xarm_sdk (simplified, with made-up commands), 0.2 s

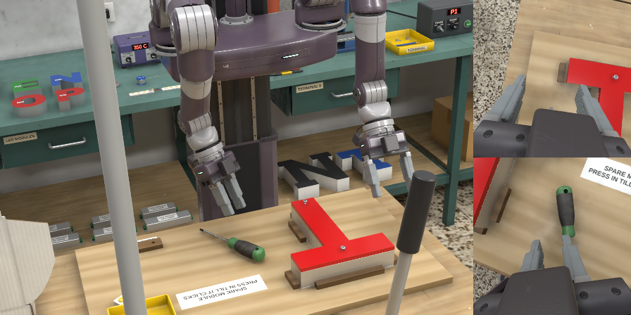R 343 -154 966, 41 24 -88, 52 -85 1, 30. L 495 176 1023, 57 0 -82, 0 -100 0, 74. Base. Camera 1752 -547 1854, -85 25 -46, 30 95 -5
right.set_servo_cartesian([342.7, -153.8, 966.4, 179.2, -28.5, 32.0])
right.set_gripper_position(274)
left.set_servo_cartesian([494.9, 175.6, 1022.8, -179.7, -34.5, -0.3])
left.set_gripper_position(673)
base.move(0.0, 0.0, 0.0)

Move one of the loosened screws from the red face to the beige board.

right.set_servo_cartesian([342.0, -104.6, 983.6, 178.9, -28.1, 34.2])
right.set_gripper_position(247)
left.set_servo_cartesian([495.2, 176.8, 1022.6, -179.8, -34.5, -0.3])
